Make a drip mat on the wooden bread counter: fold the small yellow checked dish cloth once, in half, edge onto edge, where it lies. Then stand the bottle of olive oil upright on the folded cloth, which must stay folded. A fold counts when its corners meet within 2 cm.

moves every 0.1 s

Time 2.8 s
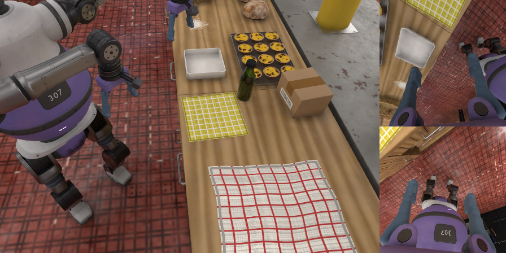C553 R442669397500600500436500423100e380618347 L488656477500600500437500423100e447604546

hold
hold
L502500502499500500500
L505499504497500499500
L508498506496500498500
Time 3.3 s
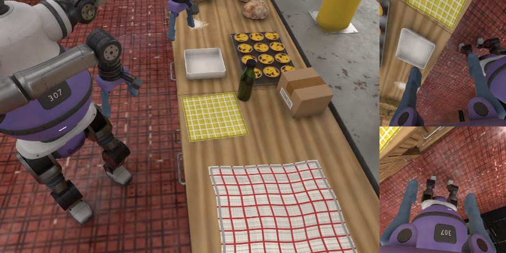C553 R442669397500600500436500423100e380618347 L489656478501600498437499423100e447606547

L511498507495500497500
L513499508493501497500
L515500508492502497500e498523512
L517501507492502496500e500526510
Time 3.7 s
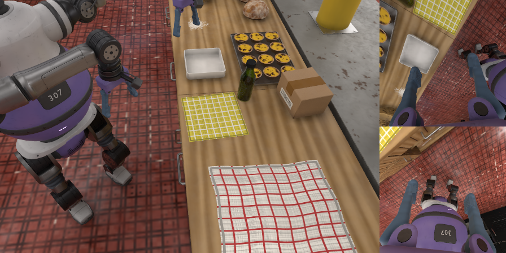C553 R442669397500600500436500423100e380618347 L495656481505599487435494424100e446615552

L517501504491503496500
L518503500490504495500e505535505
L519504495491505495500e508537501
L518503489491507495500e513535494
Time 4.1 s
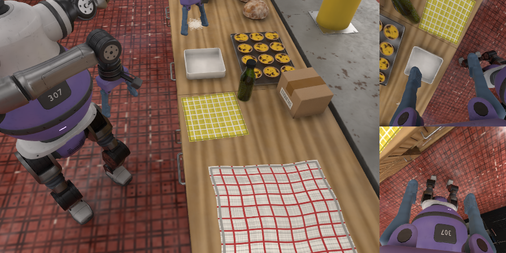C553 R442669397500600500436500423100e380618347 L503656481510596473430488429100e448630554

L518502483492508494500e514535491
L516500477492509493500e517531485
L515497472493510493500e518525482
L514494469494510493500e519520478
